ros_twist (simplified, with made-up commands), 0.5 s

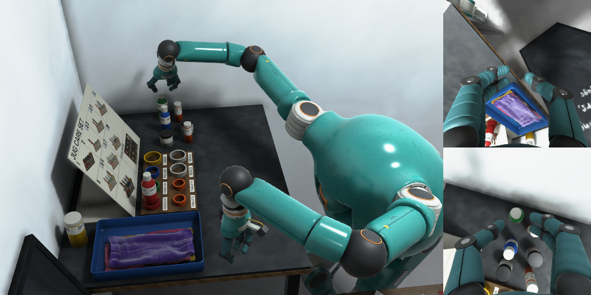R 375 -764 158, -2 -48 -87, -100 5 0, 42, tips 0 -30 146, 12 29 146, -12 29 146. L 523 77 164, 1 0 -100, 88 48 0, 24, tips 0 21 145, 12 -20 146, -12 -21 146. Base. Camera 900 772 1110, -35 -71 -61, -89 46 -3

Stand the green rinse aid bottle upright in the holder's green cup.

right_twist: {linear: {x: 0.000, y: -0.018, z: -0.032}, angular: {x: 0.00, y: 0.00, z: 0.00}}
right_gripper: {position: 0.042}
right_thumb: {thumb_x: 0.000, thumb_y: 0.000, thumb_z: 0.000}
right_index: {index_x: 0.000, index_y: 0.000, index_z: 0.000}
right_middle: {middle_x: 0.000, middle_y: 0.000, middle_z: 0.000}
left_twist: {linear: {x: 0.000, y: 0.000, z: 0.000}, angular: {x: 0.00, y: 0.00, z: 0.00}}
left_gripper: {position: 0.025}
left_thumb: {thumb_x: 0.000, thumb_y: 0.000, thumb_z: 0.000}
left_index: {index_x: 0.000, index_y: 0.000, index_z: 0.000}
left_middle: {middle_x: 0.000, middle_y: 0.000, middle_z: 0.000}
cmd_vel: {linear: {x: 0.000, y: 0.000}, angular: {z: 0.000}}
